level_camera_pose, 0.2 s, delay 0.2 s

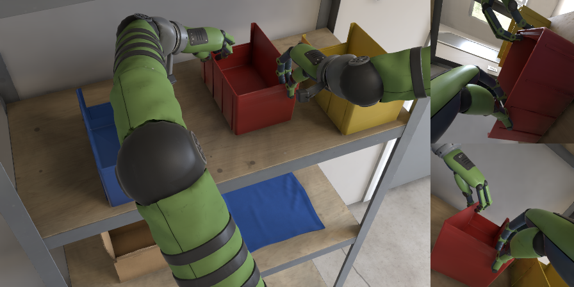R 157 644 747, -15 91 39, -33 -42 85, 16, tips 15 26 147, 23 58 143, 6 56 144. L -11 644 853, 11 78 62, -95 27 -17, 16, tips 15 -25 147, 23 -56 144, 6 -56 144. Camera 761, 0 74 67, 100 0 0
R539661437485591539467458585016t500500500i500500500m500500500 L497661463511578562405527483016t500500500i500500500m500500500

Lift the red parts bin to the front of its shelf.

R539665437485591539467458585000t500508499i500493500m500492500 L497664465511577562405527483009t501500500i500508500m500508500
